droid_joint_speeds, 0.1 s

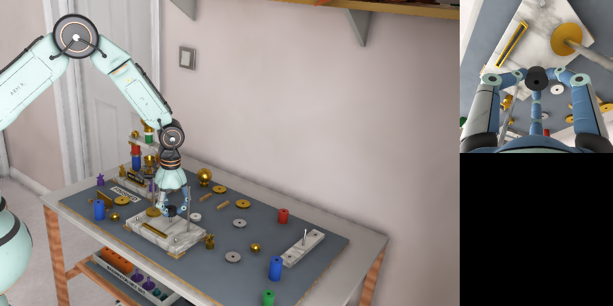R joints 33 35 104 7 35 -50, 393 -277 84, -1 -1 -100, 98 19 -1, 33, tips 0 -24 146, 21 13 146, -21 13 146. Torso joints 278. Base. Camera -355 -1022 754, 74 53 -41, 60 -80 6

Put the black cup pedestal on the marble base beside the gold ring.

[0.00, 0.02, -0.01, 0.00, -0.01, 0.00, 0.87, 0.000, 0.000, 0.000, 0.000, 0.000, 0.000, 0.000, 0.000, 0.000, 0.000, 0.000, 0.000, 0.00]
